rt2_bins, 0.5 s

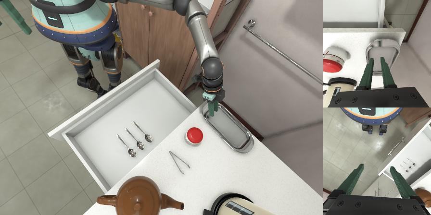R 342 62 451, 0 0 -100, 0 100 0, 80. L 327 760 208, 21 42 -88, -88 47 1, 20. Camera 628 536 804, -40 0 -92, -23 97 10

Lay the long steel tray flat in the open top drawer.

0 128 128 128 128 128 128 0 129 128 103 129 128 128 255
